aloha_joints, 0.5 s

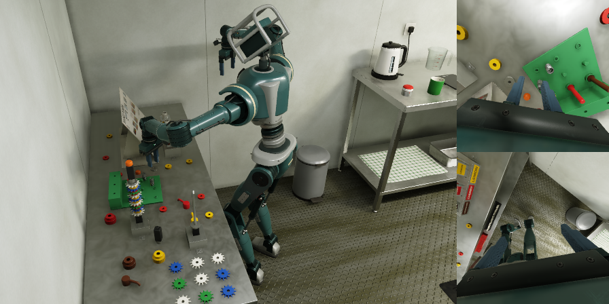R joints 128 59 -102 121 -62 98 -118, 345 -233 353, 0 0 -100, 0 -100 0, 110. L joints 97 80 -113 108 -94 74 26, 386 409 109, 0 0 -100, 5 100 0, 35. Torso joints 427. Base. Camera -648 1525 1157, 41 -72 -56, -87 -49 0
[1.689, 1.390, -1.980, 1.886, -1.640, 1.284, 0.455, 0.32, 2.239, 1.034, -1.776, 2.113, -1.089, 1.717, -2.062, 1.00, 0.427, 0.000, 0.000, 0.000]

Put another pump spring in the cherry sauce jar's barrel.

[1.639, 1.461, -1.992, 1.821, -1.654, 1.229, 0.328, 0.32, 2.239, 1.034, -1.776, 2.113, -1.089, 1.717, -2.062, 1.00, 0.427, 0.000, 0.000, 0.000]
